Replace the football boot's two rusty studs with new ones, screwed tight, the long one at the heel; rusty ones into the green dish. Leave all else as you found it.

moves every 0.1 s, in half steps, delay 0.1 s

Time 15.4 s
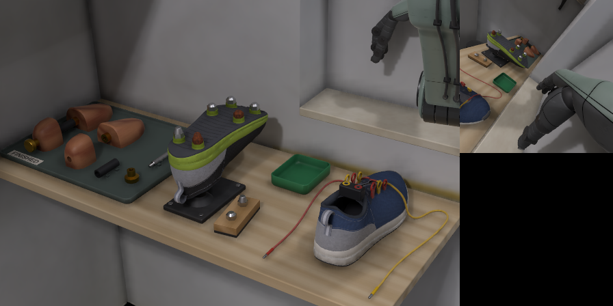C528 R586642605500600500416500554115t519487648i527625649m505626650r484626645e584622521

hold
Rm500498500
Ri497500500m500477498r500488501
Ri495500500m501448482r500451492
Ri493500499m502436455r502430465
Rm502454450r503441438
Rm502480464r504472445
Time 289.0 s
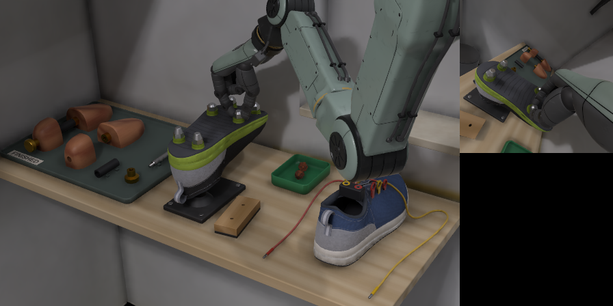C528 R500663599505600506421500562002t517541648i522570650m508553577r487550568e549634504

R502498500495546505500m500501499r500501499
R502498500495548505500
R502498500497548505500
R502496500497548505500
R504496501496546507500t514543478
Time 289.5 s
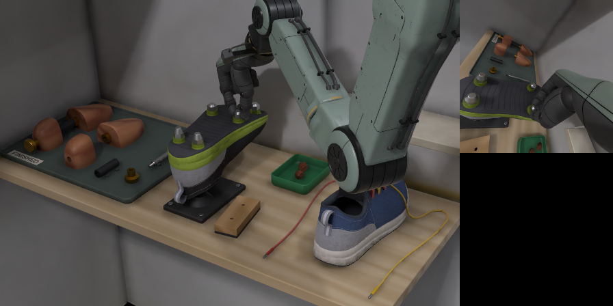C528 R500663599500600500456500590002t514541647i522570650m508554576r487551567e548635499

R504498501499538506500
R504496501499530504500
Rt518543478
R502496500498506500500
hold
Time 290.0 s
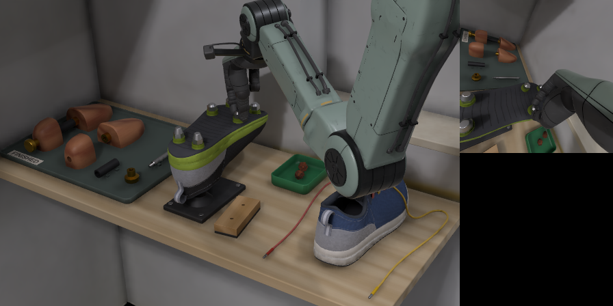C528 R500663599496600499481500598002t513542647i523570650m508554576r487552567e547636497

R502496500500500500500
hold
Rt520544477i508459477
hold
R502496500500508502500
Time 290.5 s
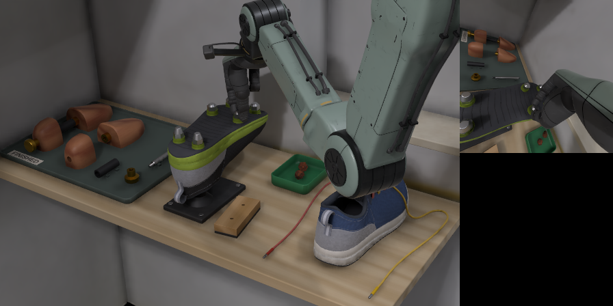C528 R500663599496600499481500598002t514541647i523570650m508554576r487552567e547636497

R502498500500518502500
R502498499500522502500
R502496499499520504500
R504498499498514501500t521544477i508460478
hold
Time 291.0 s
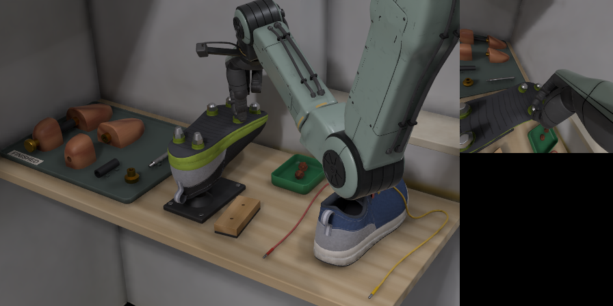C528 R500663599493600500495500600002t512541647i522570650m508554576r487552567e546636496

R502496499
R502496499500502500500t523544477
hold
R502498499500510502500
R502498499499518504500t524544476i508460478
R502496499499522504500
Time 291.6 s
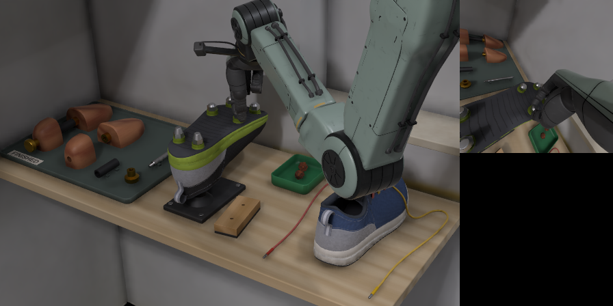C528 R500663599492600500500500600002t512541647i523570650m508554576r487552567e545636496

R502498499500522502500
R502498499500516500500
hold
hold
Rt519537483i505466483
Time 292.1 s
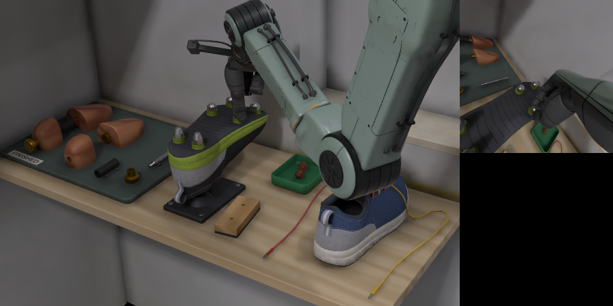C528 R500663599491600501511500599001t510542647i523570650m508554576r487552567e544636496

Rt509515496i501487495
R504496499500500500500t500499500i499500500
Ri499501500
R504494499498502500500t502499500
R505492497498504500500t502500500i500500499
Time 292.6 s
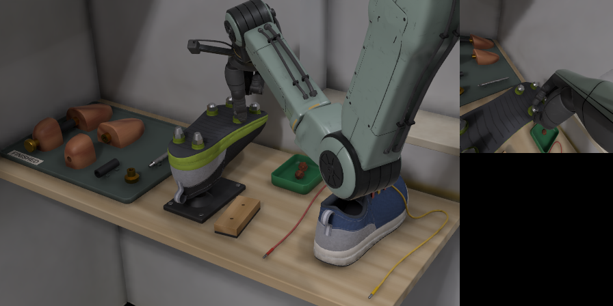C528 R500663599491600501511500599005t509539647i523572650m508554576r487552567e545636496

R500486498t501498500i500501499
R499480498t502494500i499505499m500499503r500499503
R499472498t505491501i498510500m500499507r500497507
R500464500500496500500t507489501i498512500r500497509
R500448498499486496500t506489501i498512500m500500507r500498507
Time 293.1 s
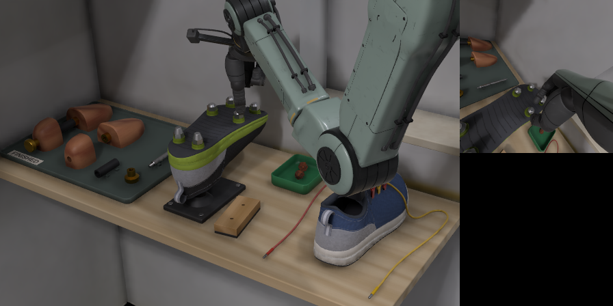C528 R501657598491600501512500599015t514533647i521580649m508553581r487549572e544635497

R503432495499476494500t504489501i499511501m500501504r500500505
R505416487500466490500t502489501i499511501m500499506r500500503
R510408478499462487500i499506500
R514418468498472491500r500500501
R519440464499486498500
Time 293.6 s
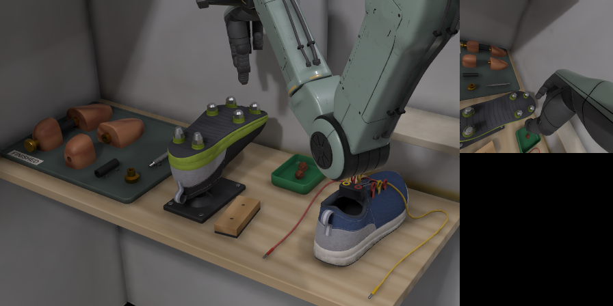C528 R503636595499600500486500599037t519517649i519595650m508552589r487548579e542633504

R515478473
R505508487
R501514496
hold
hold
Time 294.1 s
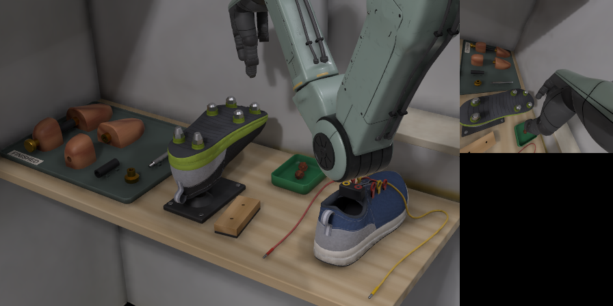C528 R505633590499600500482500598038t519517649i519595650m508552589r487548579e543633503

hold
hold
hold
hold
hold
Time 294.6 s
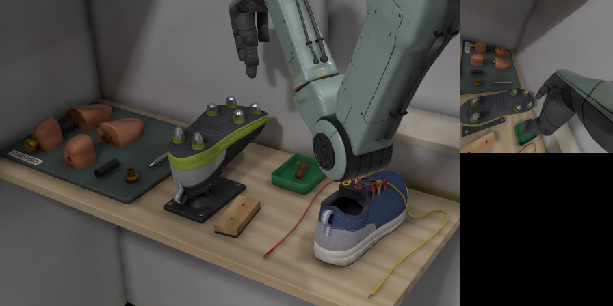C528 R505633590499600499482501598038t519517649i519595650m508552589r487548579e543633503

hold
hold
hold
hold
hold
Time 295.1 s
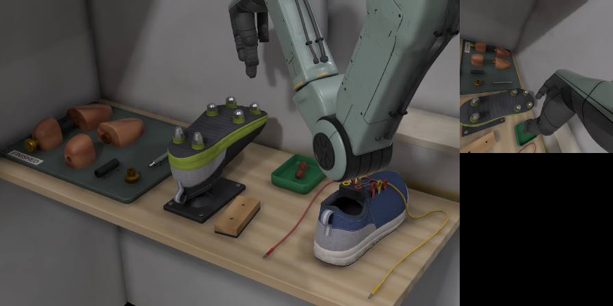C528 R505633590499600499482501598038t519517649i519595650m508552589r487548579e543633503

done
